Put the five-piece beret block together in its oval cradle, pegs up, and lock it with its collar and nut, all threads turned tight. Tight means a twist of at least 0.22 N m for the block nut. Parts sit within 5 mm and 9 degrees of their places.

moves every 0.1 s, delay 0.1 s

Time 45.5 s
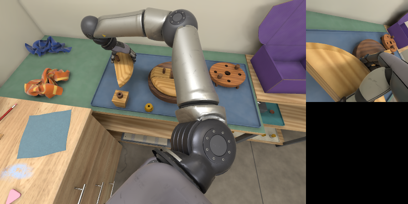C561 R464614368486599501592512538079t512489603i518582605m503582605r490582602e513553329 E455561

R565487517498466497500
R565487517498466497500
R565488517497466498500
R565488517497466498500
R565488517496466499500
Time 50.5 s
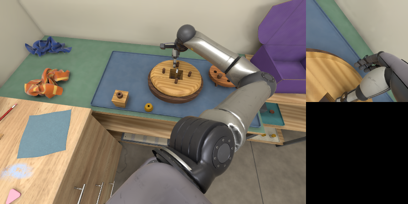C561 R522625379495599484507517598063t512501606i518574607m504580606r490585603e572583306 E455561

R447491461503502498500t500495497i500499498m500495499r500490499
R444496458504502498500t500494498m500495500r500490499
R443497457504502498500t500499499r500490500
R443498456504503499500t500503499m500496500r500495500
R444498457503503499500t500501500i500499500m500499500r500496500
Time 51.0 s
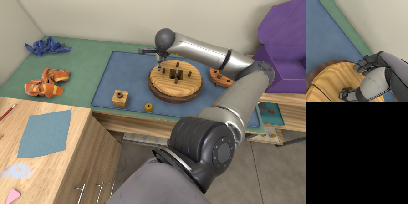C561 R501620365497599489511511599049t513507605i518568605m504570605r490572602e568576312 E455561

R444498457503503499500t500512499i500493499m500496499
R444498457504503499500t500502500i500500501m500499500
R444498456504502499500e440460526
R444498456504502499500i500504500e432466522
R445498457503502499500
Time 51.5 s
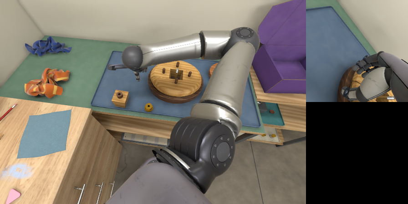C561 R478619347499600495515505599041t513513604i518566606m504567605r490568602e550559324 E455561

R448501460503503500500
R455504466503502500500
R469510476
R483514486
R494512494
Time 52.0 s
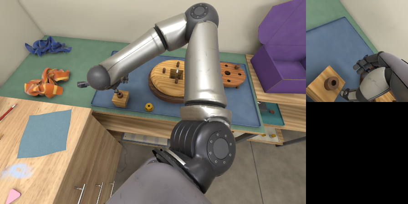C561 R458620332500600500518500598044t513511604i518568605m504568605r490568602e520550329 E455561

hold
hold
hold
hold
R499506500
R499513500
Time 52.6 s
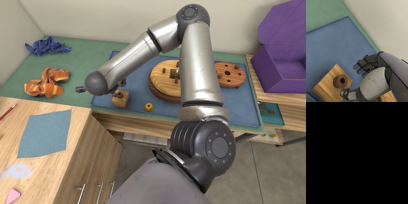C561 R457623331500600500518500598044t513511604i518568605m504568605r490568602e519550329 E455561

R499520501
R499522500t500504500i500496500m500496500r500496500
R499521500t500505500i500495500m500495500r500495500
R499516499t500505500m500495500r500495500
R500510499t500504500i500496500m500495500r500495500
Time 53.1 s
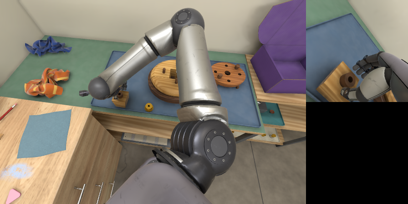C561 R456630331500600500518500598038t513514604i518565605m504565605r490565602e516553330 E455561

Rt500504500i500496500m500495500r500495500
R500501499t500504500i500496500m500495500r500495500
Rt500504500i500496500m500495500r500495500
Rt500504500i500496500m500495500r500495500
Rt500504500i500496500m500495500r500495500
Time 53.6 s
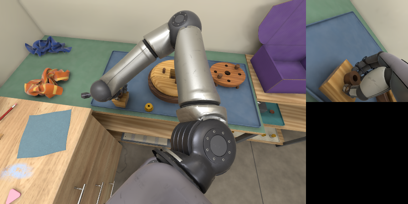C561 R456633331500600500518500598024t513520604i518558605m504556605r490557602e515554330 E455561

Rt500499500i500496500m499500500r500495500
Rt500503499i500499500m500499499
Rt500509498i500498499m500497499
Rt501514497i500496499m500496499
Rt500510498
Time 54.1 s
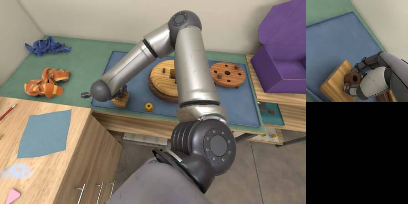C561 R456633331500600500518500598021t513522604i518556605m503556605r490551602e515554330 E455561

R500497499i500495499m500495498
R500488500
R502476502e513493499
R509463510500496500500e531490498
R519455519500493500500
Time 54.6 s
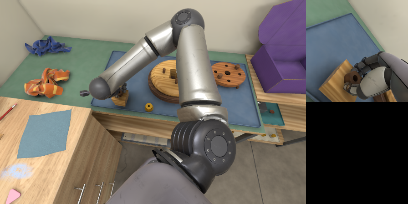C561 R457627332500600500517500599020t513523604i518556605m503556605r490551602e519552330 E455561

R529454530500489500500t500510497i499494498
R535457536500487500500t500512497m501494498
R538461539500485500500t500513496i500493498
R538463540501485499500
R536467538501486499500
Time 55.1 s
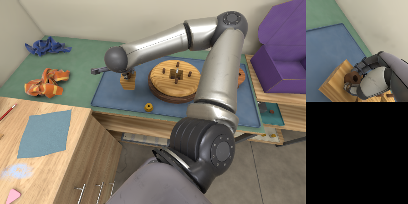C561 R469611345499600500501500600020t513523604i518556605m504556605r490551602e541553326 E455561

R532471534501487499500
R525477526500490500500
R518483518500493500500
R510489510
hold
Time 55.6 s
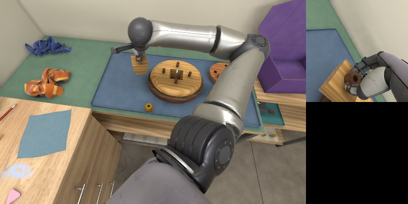C561 R481601358500600500485500599020t513523604i518556605m504556605r490551602e559563319 E455561

hold
hold
hold
B500500496
B500500483
B501499465
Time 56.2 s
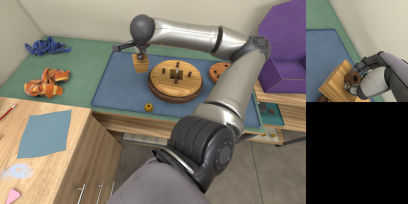C561 R482600358500600500485500599020t513523604i518556605m504556606r490551602e560563319 E455561

Rt502513497m500493498 B502499448
B502498438
B501498434
B501498436
B501499445
